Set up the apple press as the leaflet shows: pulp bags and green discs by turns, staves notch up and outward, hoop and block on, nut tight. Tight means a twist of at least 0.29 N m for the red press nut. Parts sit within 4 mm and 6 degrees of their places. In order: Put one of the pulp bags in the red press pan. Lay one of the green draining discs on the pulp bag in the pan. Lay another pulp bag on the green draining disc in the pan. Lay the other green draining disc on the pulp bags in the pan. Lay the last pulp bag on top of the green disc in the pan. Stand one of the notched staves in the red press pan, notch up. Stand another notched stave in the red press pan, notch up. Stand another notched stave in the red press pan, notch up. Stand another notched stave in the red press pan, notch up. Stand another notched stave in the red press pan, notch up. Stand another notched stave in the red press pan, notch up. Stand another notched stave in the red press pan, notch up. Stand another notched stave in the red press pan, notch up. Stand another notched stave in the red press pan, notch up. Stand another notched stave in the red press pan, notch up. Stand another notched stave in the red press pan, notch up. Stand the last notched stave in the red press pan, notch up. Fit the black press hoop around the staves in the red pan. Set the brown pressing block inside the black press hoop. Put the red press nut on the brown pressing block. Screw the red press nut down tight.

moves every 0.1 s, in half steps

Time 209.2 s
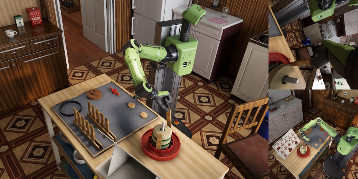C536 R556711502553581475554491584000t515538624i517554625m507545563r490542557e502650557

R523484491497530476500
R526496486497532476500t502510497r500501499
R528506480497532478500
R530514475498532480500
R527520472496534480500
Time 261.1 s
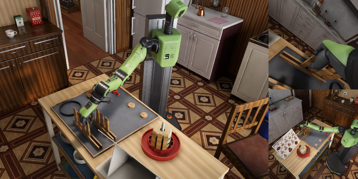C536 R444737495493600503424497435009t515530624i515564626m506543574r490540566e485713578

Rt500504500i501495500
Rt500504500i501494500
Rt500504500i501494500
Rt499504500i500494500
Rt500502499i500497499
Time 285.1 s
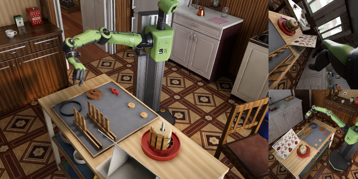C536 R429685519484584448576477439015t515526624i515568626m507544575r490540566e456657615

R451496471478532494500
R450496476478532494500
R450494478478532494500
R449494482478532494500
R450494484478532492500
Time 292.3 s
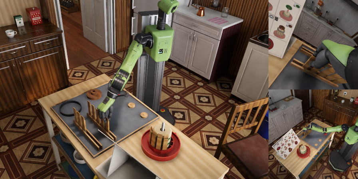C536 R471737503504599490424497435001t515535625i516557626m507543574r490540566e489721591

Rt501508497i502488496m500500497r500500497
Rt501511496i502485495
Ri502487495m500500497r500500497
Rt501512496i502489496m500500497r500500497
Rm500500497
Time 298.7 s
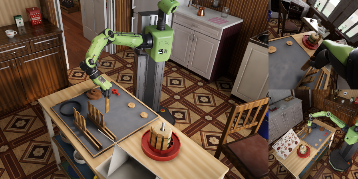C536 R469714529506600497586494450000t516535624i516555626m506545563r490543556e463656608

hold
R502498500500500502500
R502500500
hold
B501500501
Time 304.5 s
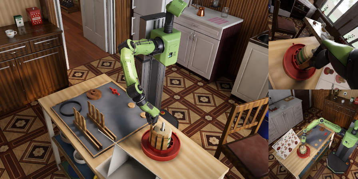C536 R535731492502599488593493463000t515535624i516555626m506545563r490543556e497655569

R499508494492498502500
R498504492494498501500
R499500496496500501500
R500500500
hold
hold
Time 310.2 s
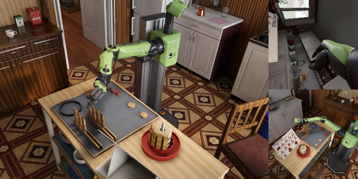C536 R456673460447540425539433437015t515526624i516568625m507544574r490540566e471673585

R417500525491536494500
R420506529494538493500
R425512532496538491500
R430518535498536490500
R434526536501536487500
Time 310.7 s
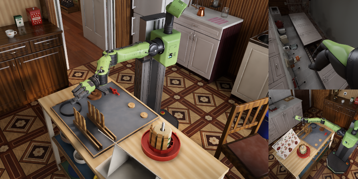C536 R435676468429541443512427432015t515526624i516568625m507544574r490540566e470683586

R438532537503536487500
R445536540505536487500
R453540540507536486500
R461548541509534486500e505522495
R468554541511532483500
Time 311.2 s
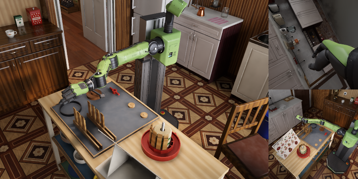C536 R420686479421553470480431430015t515526624i516568625m507544574r490540566e470688584

R478560541514530481500
R486556540514530481500
R496560540516526480500
R504560540518524480500
R514562536522522477500
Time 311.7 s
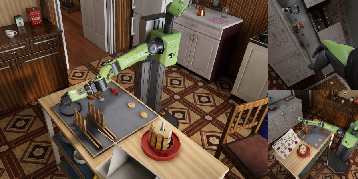C536 R417703491428569498452448430015t515526624i516568625m507544574r490540566e474697581

R521562534521522475500
R529558533521518475500
R538554533523516475500
R545552529525514474500
R549548529523512475500
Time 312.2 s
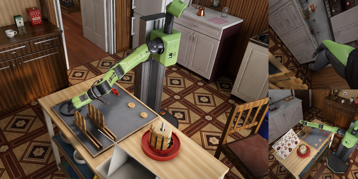C536 R426718500447581524432476431015t515526624i516568625m507544574r490540566e480703576

R546538523520510477500
R541528518516506480500
R531518512511504485500
R520510508509502492500
hold
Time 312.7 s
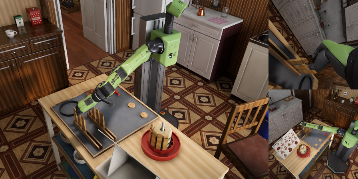C536 R436725504461584538426495433015t515526624i516568625m507544574r490540566e484705573

hold
R500498502
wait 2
R500500500
R500502500
R502518498500502498500
R503534495
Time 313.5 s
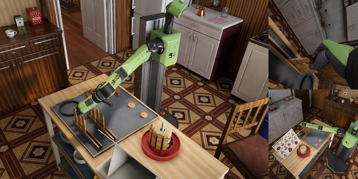C536 R437728504462584538425496434015t515526624i516568625m507544574r490540566e485705573

R503540495
R502538498500502500500
R500534502500504500500
R500530502
R500518500
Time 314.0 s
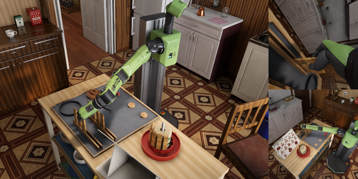C536 R437737504463584540424497435015t515526624i516568625m507544574r490540566e486708573

hold
hold
R502502500t500505500i499497500
Rt500506500
Ri500496500
Rt500505500i500496500
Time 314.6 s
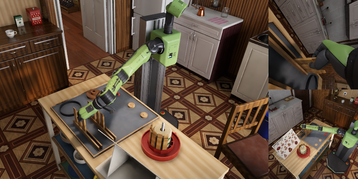C536 R437737504463584539424497435008t515531624i515565625m507543574r490540566e486709573

Rt500504500i500496500
Rt500504500i500496500
Rt500504500i501495500
Rt500505500i501495500
Rt500500499i501495500
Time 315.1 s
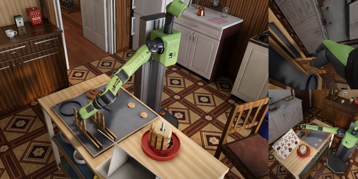C536 R437737504463584539424497435001t515535625i516559625m507544574r490540566e486709573

Rt500502499i500499500
Rt501506498i501495498m500500499r500500499
Rt501511497i501492497m500500497r500500497
Rt501513496i501489496
Rt501510497i501491497m500500497r500500497
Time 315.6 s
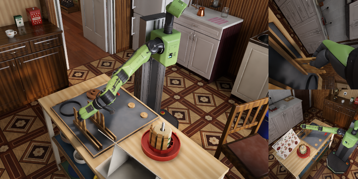C536 R437737504463584539424497435000t515537624i516557625m507544572r490540563e486709573

Rt501506498i501495498m500500497r500500497
Rt501505499i501496499m500500497
Rm500500497r500501498
R500498500
R500488500r500501499
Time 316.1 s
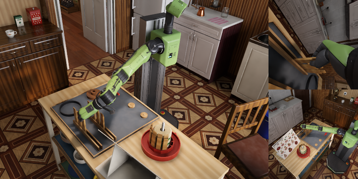C536 R437737504463584539424497435000t515537624i516558626m507544567r490541560e486709573

R500474500500498500500
R500460502
R500456502500496500500
R500464502
R500476500500498500500
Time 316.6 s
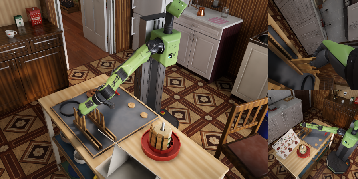C536 R437729504462584538425497433000t515537624i516558626m507544567r490541560e485706573

R500488500
hold
hold
hold
R520486490502492498500
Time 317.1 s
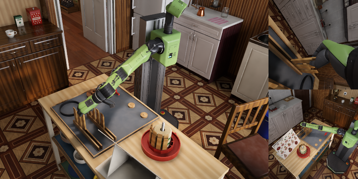C536 R437727504462584538426497433000t515537624i516558626m507544567r490541560e485705573

R541472479504480497500
R565472468505472495500
R578480463507466494500
R588488459507464494500
R589494459505464497500
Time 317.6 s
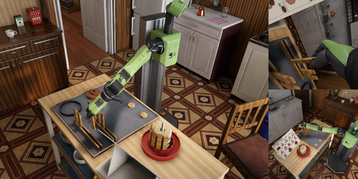C536 R453722496456584532445503417000t515537624i516558626m507544567r490541560e491707569

R594496460504464497500
R596494462504464497500
R597490464504462497500
R597486465502462500500
R598482469500464500500
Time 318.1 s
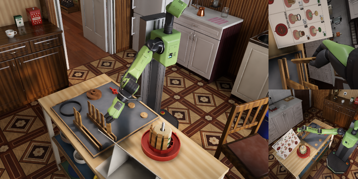C536 R477720485449584519475506403000t515537624i516558626m507544567r490541560e501711564

R595478474500464500500
R579480479500470500500
R560484485500478500500
R533490491500488500500
hold
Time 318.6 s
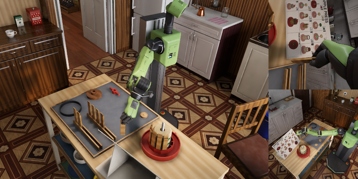C536 R495716480445584506499506400000t515537624i516558626m507544567r490541560e510712561

hold
R500500500
B499500500
B491500500
B476500500
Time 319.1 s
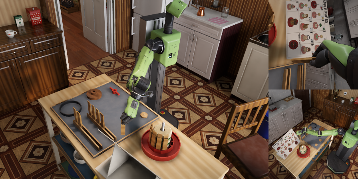C536 R494716481446584507498507400000t515537624i516558626m507544567r490541560e509712562

B461500504
B450499510
R501494506498500500500 B446499510
B449498509
Rt501504499i500494498 B459498507
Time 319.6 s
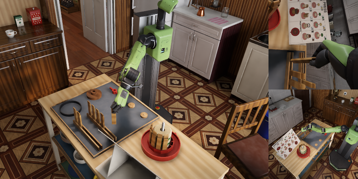C536 R481715500446584506498506400000t515537624i516558626m507544567r490541560e496712582

R501502496 B473498505
hold
hold
hold
hold
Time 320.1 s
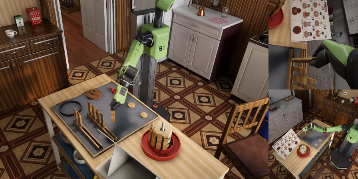C536 R480716506445584506499506400000t515537625i516558625m507544567r490541560e494712587

hold
hold
hold
hold
hold
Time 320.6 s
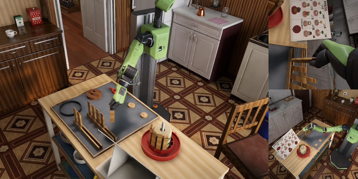C536 R479716507446584506499506400000t515537625i516558625m507544567r490541560e493712588

hold
R529504494498492502500 B500500500
R559510488498482502500
R587514484497472505500
R599514484497468505500
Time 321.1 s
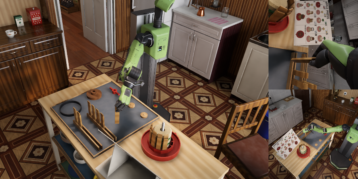C536 R488717505444583498510505401000t515537625i516558625m507544567r490541560e498716587

R608514488495466503500
R611512491494468501500
R609512494494468501500
R610510498492468502500
R611508503492468502500
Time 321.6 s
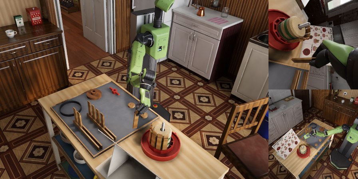C536 R517721502445581477539500408000t515537625i516558625m507544567r490541560e510723588

R608506508492468502500
R594504509492472502500
R575504509494478499500
R551502508496486499500
R532500506498492498500
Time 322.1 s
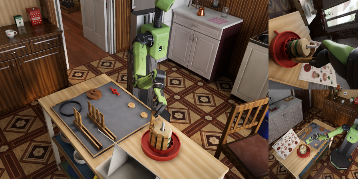C536 R538722503451578461558495419000t515537625i516558625m507544567r490541560e520729590

R517500503
R506500501500498500500
hold
hold
hold
R503508493503496504500
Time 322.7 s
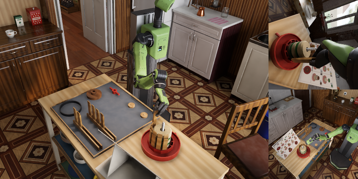C536 R540722504452578460560495420000t515537625i516558625m507544567r490541560e521730590

R506518489504494507500
R507522486504492507500
R508522488
R505516493
R504512497
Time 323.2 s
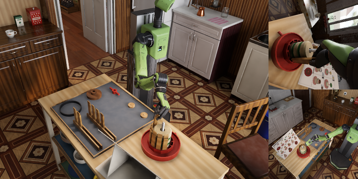C536 R542727501451577459563499422000t515537625i516558625m507544567r490541560e523730591

hold
hold
hold
R502502500500498502500
R502506500501496504500
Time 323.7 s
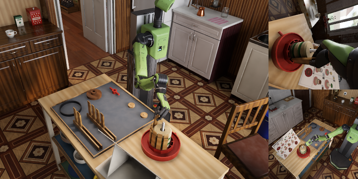C536 R542728501451577459564500423000t515537625i516558625m507544567r490541560e523730591

R502510500
R500512502
R503508504t499505498
R505502505
R506498507
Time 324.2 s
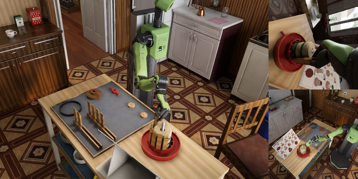C536 R543730501451576459565501424000t515537624i516558625m507544567r490541560e523731592

R503498505
R501504504
R498508502
R491510494498500502500
R485508487496500503500
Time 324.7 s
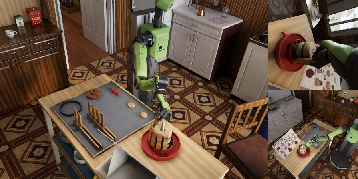C536 R543731502451576458565500424000t515537624i516558625m507544567r490541560e522732592

R485510485496500503500
R488508490
R493506495498500502500
hold
hold
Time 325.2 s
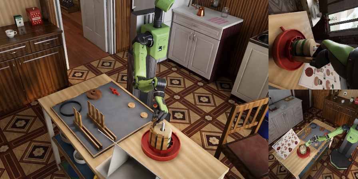C536 R540733499449574457565500424000t515536624i516558625m507544567r490541560e521733592

hold
Rt500502499i500497499
Rt501500500i500499500
Rt500499500i500502500
Rt500498500i500503500
Rt500496500i500504500
Rt500495500i499505500m500500502r500500502
